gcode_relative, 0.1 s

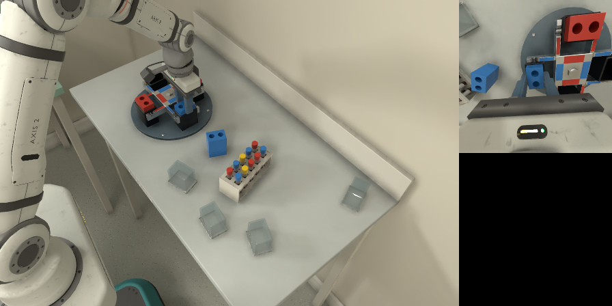R 525 265 84, 0 0 -100, -10 99 0, 32. Base. Camera 230 -432 818, 33 52 -79, 85 -53 1

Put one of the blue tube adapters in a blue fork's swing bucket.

G91 G1 X0.0 Y0.0 Z0.0 A0.0 B0.0 C0.0 S42.4
